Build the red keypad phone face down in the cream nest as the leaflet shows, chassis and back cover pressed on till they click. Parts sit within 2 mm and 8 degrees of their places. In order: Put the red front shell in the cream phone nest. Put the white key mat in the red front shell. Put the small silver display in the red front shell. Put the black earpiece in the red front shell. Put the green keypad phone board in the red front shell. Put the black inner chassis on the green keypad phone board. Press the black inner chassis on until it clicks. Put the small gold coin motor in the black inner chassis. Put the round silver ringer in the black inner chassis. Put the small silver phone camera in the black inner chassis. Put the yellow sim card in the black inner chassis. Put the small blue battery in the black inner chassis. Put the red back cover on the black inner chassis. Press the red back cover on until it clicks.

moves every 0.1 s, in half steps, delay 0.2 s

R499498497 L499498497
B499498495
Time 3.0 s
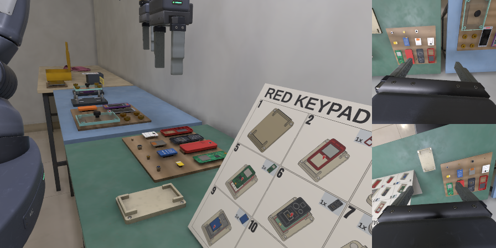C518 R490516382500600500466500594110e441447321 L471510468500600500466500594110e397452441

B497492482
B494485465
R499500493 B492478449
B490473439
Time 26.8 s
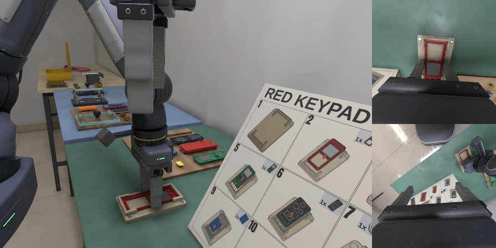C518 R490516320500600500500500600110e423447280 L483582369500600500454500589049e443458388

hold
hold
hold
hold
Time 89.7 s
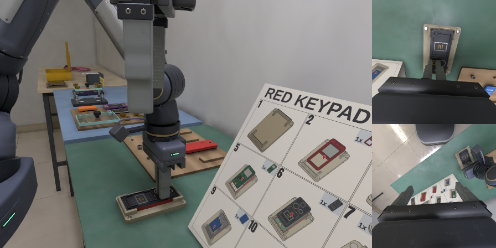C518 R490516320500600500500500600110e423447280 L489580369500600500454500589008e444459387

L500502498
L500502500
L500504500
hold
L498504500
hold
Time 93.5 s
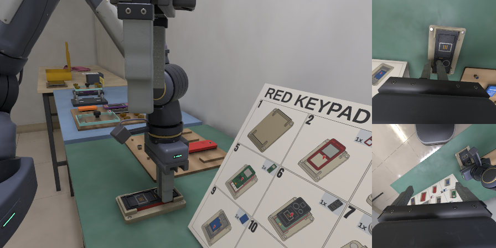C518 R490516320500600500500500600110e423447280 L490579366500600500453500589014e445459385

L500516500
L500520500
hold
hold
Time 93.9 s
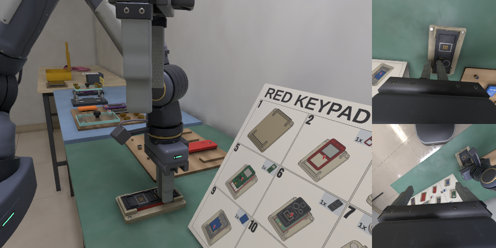C518 R490516320500600500500500600110e423447280 L490579366500600501453499588015e446459385

L498518500
L500514500
L504514502
L506514503
L503514506
L501514508
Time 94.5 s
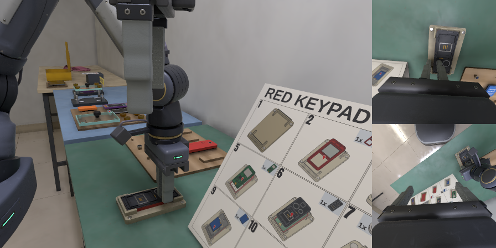C518 R490517320500600500500500600110e423448280 L491579366500600501453499588015e446460385

L497514506
L494514505
L492514501
L492514495
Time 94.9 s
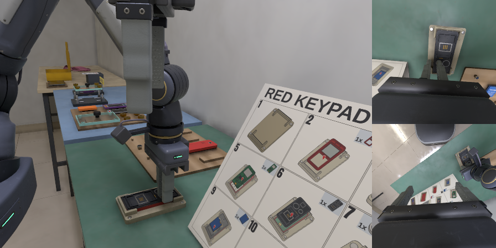C518 R490516320500600500500500600110e423447280 L490579366500600500453500588014e446460385

L495514494
L499514492
L503514494
L504514496
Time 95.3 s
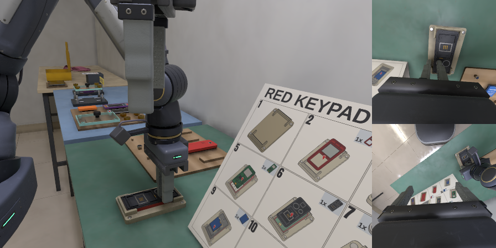C518 R490516320500600500500500600110e423447280 L491579366501600501453499589015e445459384

L506514501
L506514503
L502514502
L500514500
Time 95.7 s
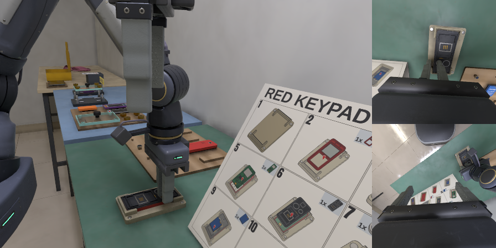C518 R490516320500600500500500600110e423447280 L491579366499600501453498588015e446460384

L498518500
L498520500
hold
hold
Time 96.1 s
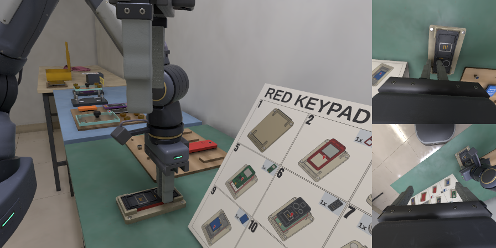C518 R490516320500600500500500600110e423447280 L491579366500600501453499588015e446460384

hold
L500518500e513512509
L504518502
L506518503
L503518506
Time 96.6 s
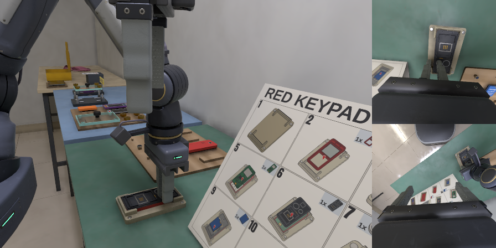C518 R490516320500600500500500600110e423448280 L491579366500600501453499588015e446460385

L501518508
L497518508
L494518505
L492518501
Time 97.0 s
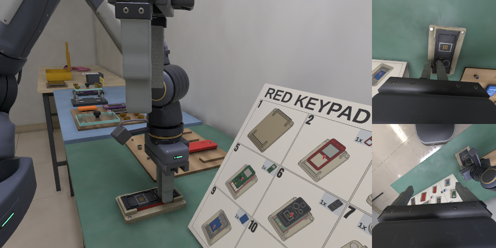C518 R490516320500600500500500600110e423448280 L490579366500600501453499588014e446460386

L492518495
L495518494
L497518492
L501518494
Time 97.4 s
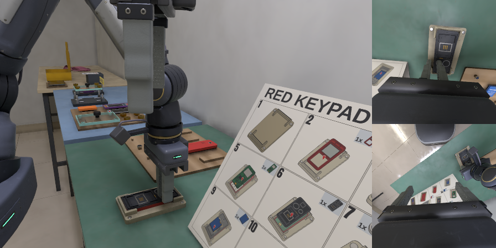C518 R490516320500600500500500600110e423448280 L491579366501600501453500588015e445460386

L504518496
L506518501
L506518503
L502518502
